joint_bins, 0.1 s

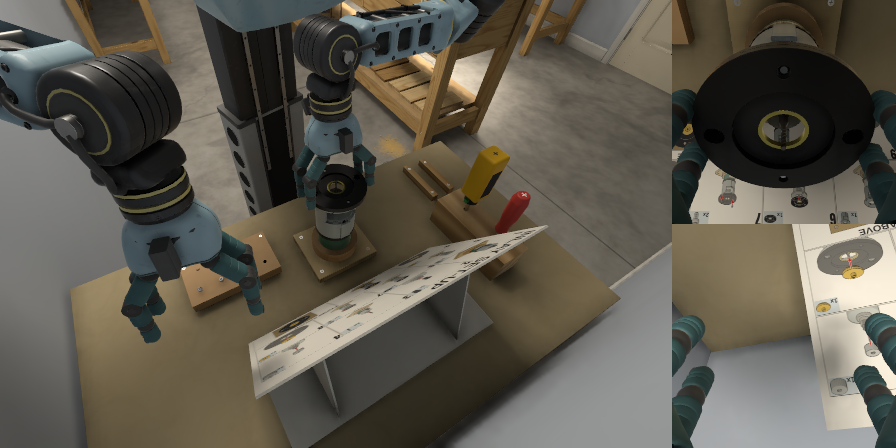R joints 64 91 -73 122 70 -73 -29, 424 -409 1083, 26 -13 -96, 44 90 0, 94, tips 18 -54 131, 19 56 132, -19 55 131, -19 -55 132. L joints 63 -5 -88 93 55 -94 -8, 338 -132 1019, 14 -3 -99, 22 98 0, 98, tips 19 57 131, 19 -58 131, -19 -58 131, -19 57 131. Torso joints 854. Base. Camera 631 -408 1442, -43 42 -80, 67 74 2

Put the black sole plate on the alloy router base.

125 130 126 131 126 132 131 169 128 131 126 128 125 128 128 125 127 128 131 128 128 128 128 128 128 127 128 248 128 131 128 128 125 128 128 125 128 128 131 128 128 128 128 128
